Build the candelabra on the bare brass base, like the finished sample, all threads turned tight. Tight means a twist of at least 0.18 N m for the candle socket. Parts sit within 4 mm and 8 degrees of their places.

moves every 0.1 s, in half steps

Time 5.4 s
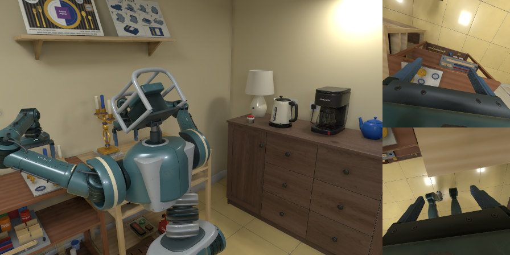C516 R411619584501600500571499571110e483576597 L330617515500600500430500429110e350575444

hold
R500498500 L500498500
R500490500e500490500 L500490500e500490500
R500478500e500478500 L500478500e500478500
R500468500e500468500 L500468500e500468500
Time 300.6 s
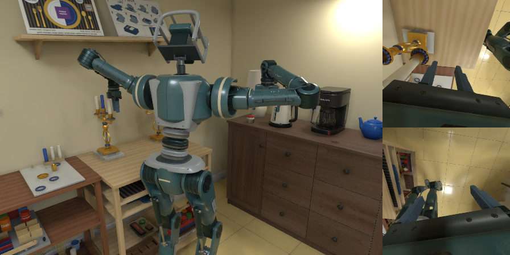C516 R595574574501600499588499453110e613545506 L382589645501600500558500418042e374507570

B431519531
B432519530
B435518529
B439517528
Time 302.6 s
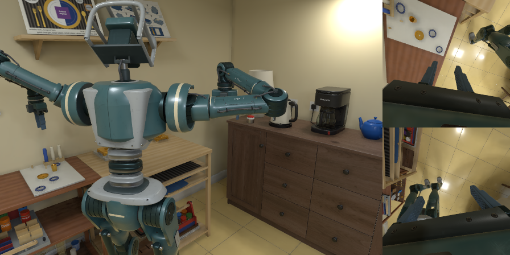C516 R538575538501600500597499475110e573545477 L314589557500600500575500434042e325507488

hold
L491516509500494500531
L479534520500486500500
L467554533500476500500
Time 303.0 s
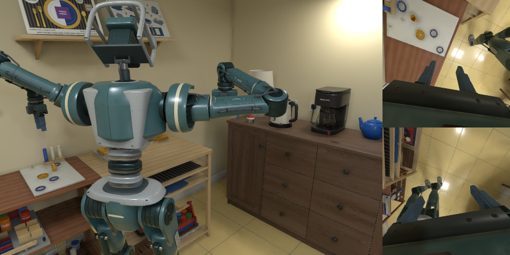C516 R538575538501600500597499475110e573545477 L312592559500600500578500437054e323508491

L458570545500468500500
L453580549500464500500
L451582553500464500500
L451584553500464500500
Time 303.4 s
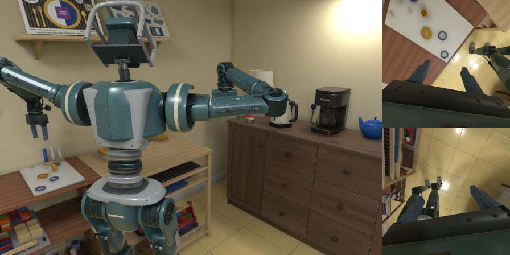C516 R538575538501600500597499475110e573545477 L302608569501600500591499459073e316516505

L451584553501462502500
L448584552499462503500
L448584552501464502500
L452586550501464502500
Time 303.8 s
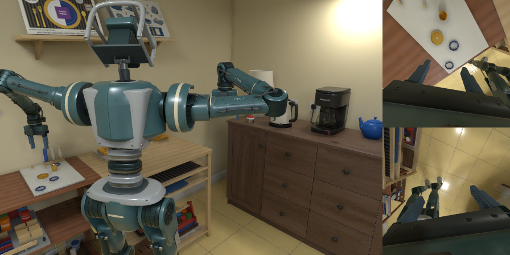C516 R538575538501600500597499475110e573545477 L292626580500600500599500484073e310529520

L456590546501466502500
L464596539500472500500
L471600531500478500500
L480600522501486502500
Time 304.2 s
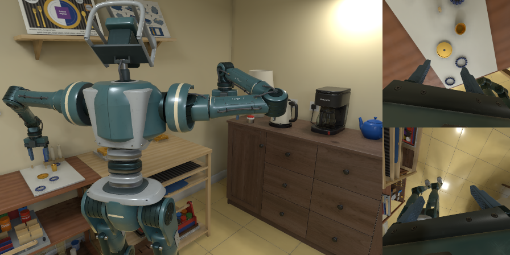C516 R538575538501600500597499475110e573545477 L284643587501600499600499504073e310548533

L489594513501492502500
L495574507
L498550501
L500524500
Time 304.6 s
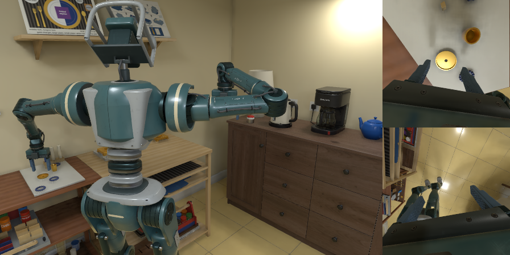C516 R538574538501600500597499475110e573545477 L282662590500600499600500509073e312561539

L500508500
hold
hold
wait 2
L500518500
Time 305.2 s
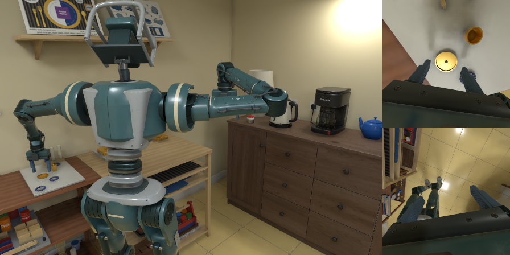C516 R538575538501600500597499475110e573545477 L282663590500600500600500509073e313562539

L500534500
L501540502
L498532501
L500518500
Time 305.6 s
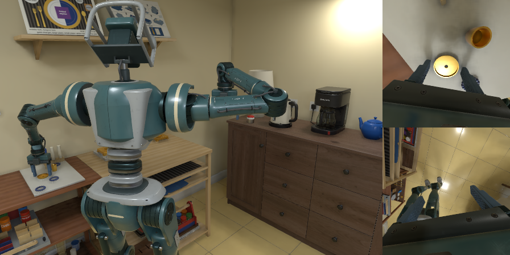C516 R538575538501600500597499475110e573545477 L282670590500600500600500509073e315568541

hold
hold
L500500500500500500473
hold
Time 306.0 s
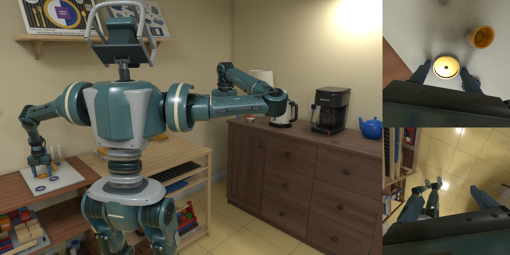C516 R538575538501600500597499475110e573545477 L282671590500600500600500509071e315569541

hold
hold
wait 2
L500496500
L500480500
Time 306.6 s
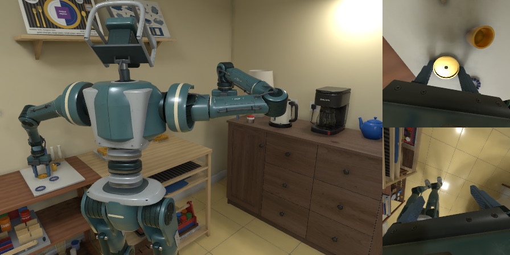C516 R538575538501600500597499475110e573545477 L282671590500600500600500509058e315569541

L500460500
L500432500
L500412500
L500398500
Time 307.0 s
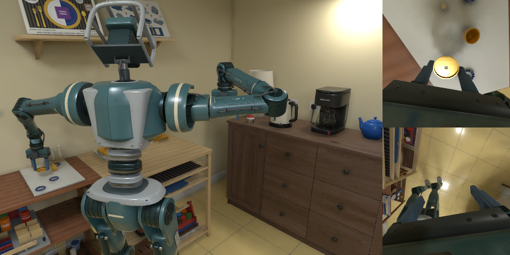C516 R538575538501600499597499475110e573545477 L282658590500600500600501509058e311558537

L504394500
L513394495
L523396492500498500500
L536400490500496500500e497438454
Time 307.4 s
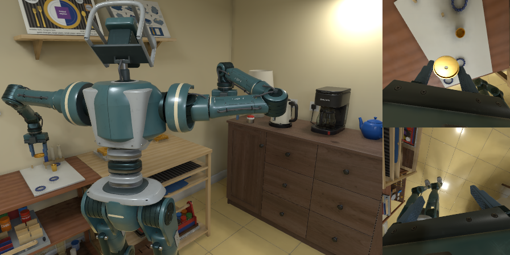C516 R538575538501600499597499475110e573545477 L285636589499600500600501510058e309542529

L545406488499496498500
L557414484499494498500
L564418480499494498500
L570422479500494500500
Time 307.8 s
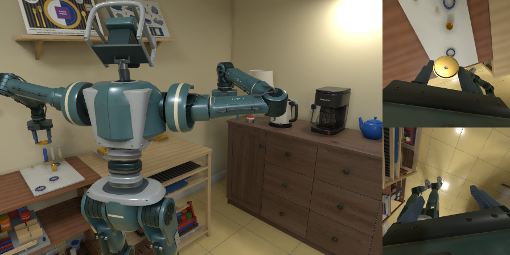C516 R538575538501600499597499475110e573545477 L296617586500600500599500513058e310529519

L570422479500494500500
L571422481499492498500
L571424481499492498500
L567428481499494498500
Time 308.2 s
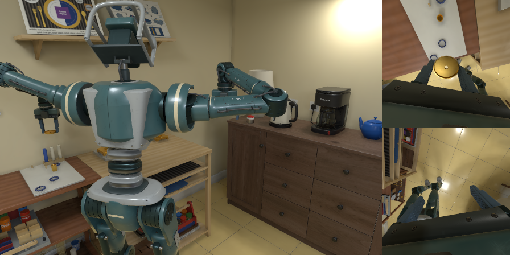C516 R538575538501600499597499475110e573545477 L311600581499600500598501519058e314519511

L561434482499494498500
L547448487
L532464492
L517482498
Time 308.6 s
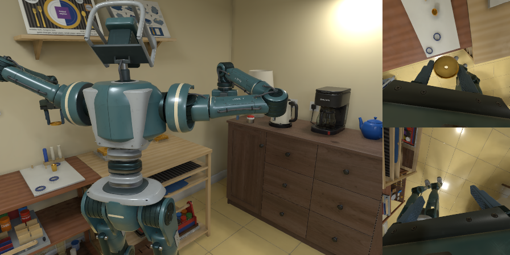C516 R538575538501600500597499475110e573545477 L321589578500600500598500521058e317513507

L504496500500498500500
hold
hold
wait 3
L501500502
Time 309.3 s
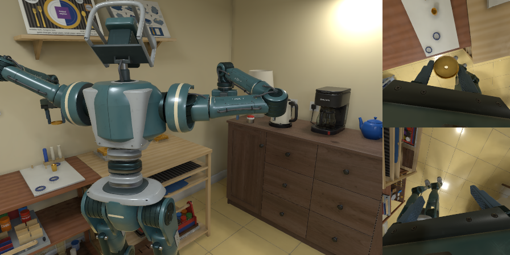C516 R538575538501600500597499475110e573545477 L322588578500600500597500522058e317513506

hold
hold
hold
B502499500
B506497498
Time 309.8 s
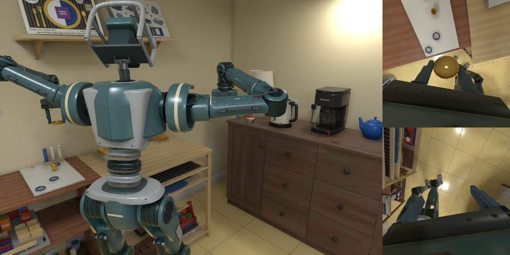C516 R538574538501600500597499475110e573545477 L323588579500600500598500522058e317513507

B513494497
L501500502 B521491495
B529488493
B535485491
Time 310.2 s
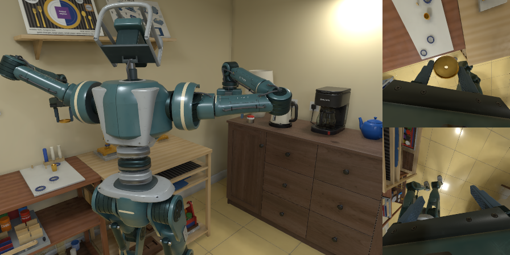C516 R544574544501600500596499473110e578545482 L329588587500600500598500521058e323513515

B541483490
B546480489
B551478488
B555475487
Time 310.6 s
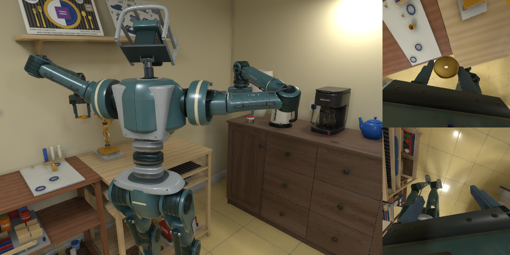C516 R561574559501600500595499470110e591545494 L348588610500600500599500517058e337513536

B559474486
B562472485
B565471485
B566471484
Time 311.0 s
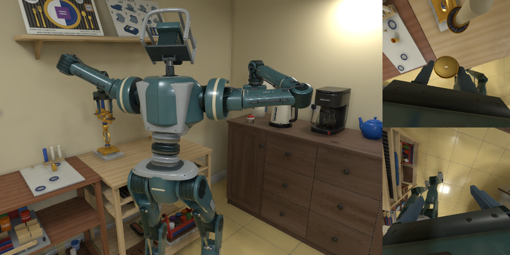C516 R580574574501600500594499466110e609545510 L368588633500600500599500513058e357513562

B567471484
B567471484
B566470484
B564471484
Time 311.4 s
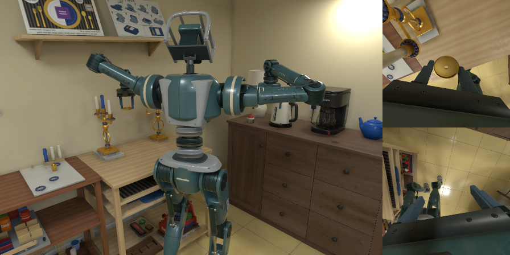C516 R606575593501600499592499461110e629545526 L398588664500600499600500508058e380513590

B562472485
B559474486
B555476487
B550478488
